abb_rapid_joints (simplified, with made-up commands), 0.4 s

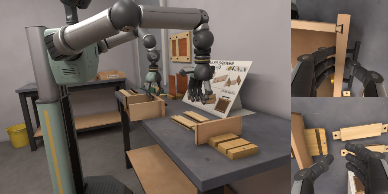R joints 105 33 -111 63 -84 22 8, 643 -303 939, -3 8 -100, -35 93 8, 24, tips 0 -21 145, 23 20 147, 0 20 146, -23 20 147. L joints 109 16 -114 107 -66 16 15, 458 41 885, -6 -2 -100, 96 26 -6, 12, tips 0 17 144, 23 -13 146, 0 -13 146, -23 -13 146. Torso joints 678. Base. Camera 433 -1079 1141, -2 97 -22, 100 1 -7
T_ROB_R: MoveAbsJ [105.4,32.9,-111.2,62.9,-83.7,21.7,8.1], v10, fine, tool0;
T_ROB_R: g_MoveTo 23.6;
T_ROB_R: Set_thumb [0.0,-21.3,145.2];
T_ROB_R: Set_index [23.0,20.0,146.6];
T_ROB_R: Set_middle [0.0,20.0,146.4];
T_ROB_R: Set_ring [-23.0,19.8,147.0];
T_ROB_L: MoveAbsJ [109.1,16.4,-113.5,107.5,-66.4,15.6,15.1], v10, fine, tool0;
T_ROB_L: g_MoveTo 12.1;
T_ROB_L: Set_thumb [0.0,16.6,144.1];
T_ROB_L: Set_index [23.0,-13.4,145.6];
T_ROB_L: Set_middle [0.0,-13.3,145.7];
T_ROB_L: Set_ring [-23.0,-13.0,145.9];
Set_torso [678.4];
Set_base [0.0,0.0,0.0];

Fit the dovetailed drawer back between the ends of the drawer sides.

T_ROB_R: g_MoveTo 23.5;
T_ROB_R: Set_thumb [0.0,-21.2,145.3];
T_ROB_R: Set_index [23.0,19.6,146.5];
T_ROB_R: Set_middle [0.0,20.1,146.4];
T_ROB_R: Set_ring [-23.0,19.5,147.0];
T_ROB_L: MoveAbsJ [110.7,21.8,-115.2,114.1,-65.8,13.9,16.3], v80, fine, tool0;
T_ROB_L: g_MoveTo 0.0;
T_ROB_L: Set_thumb [0.0,-6.3,133.3];
T_ROB_L: Set_index [23.0,0.3,139.9];
T_ROB_L: Set_middle [0.0,-0.6,140.7];
T_ROB_L: Set_ring [-23.0,0.7,140.1];
Set_base [16.0,-24.5,-0.6];
